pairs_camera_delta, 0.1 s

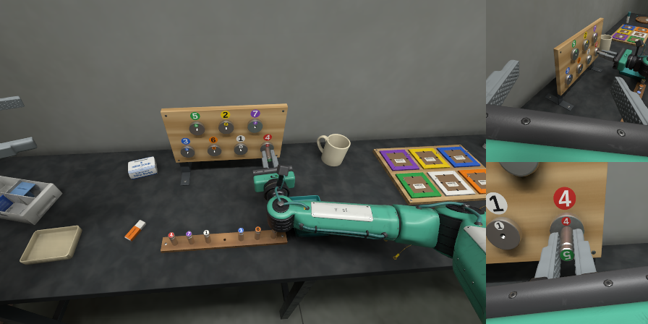R 79 -21 712, -7 -72 69, 99 -13 -3, 15. L -410 -73 420, 78 -33 54, 58 71 -41, 110. Camera 630, 0 -69 -73

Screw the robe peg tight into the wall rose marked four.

R: position x=+0 y=+1 z=+1 rotation rx=-2.1 ry=-19.9 rz=+19.6 grip=-15 | L: position x=+0 y=+0 z=+0 rotation rx=+0.1 ry=+0.0 rz=+0.0
